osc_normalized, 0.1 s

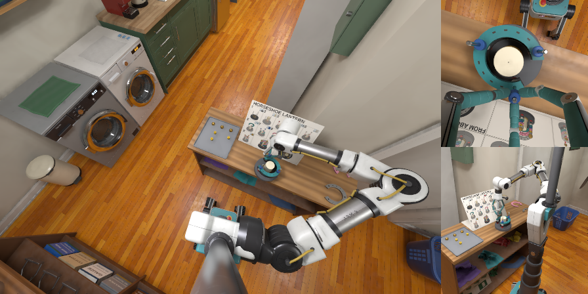R 473 -185 129, 0 0 -100, 40 92 0, 14, tips 0 -14 199, 12 7 199, -11 6 199. Base. Camera 58 7 1014, 40 11 -91, 25 -97 0

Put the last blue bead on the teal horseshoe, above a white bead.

[0.003, 0.005, -0.031, 0.000, 0.000, 0.000, 1.00, 0.000, 0.000, 0.000, 0.000, 0.000, 0.000, 0.000, 0.000, 0.000, 0.000, 0.000, 0.000]
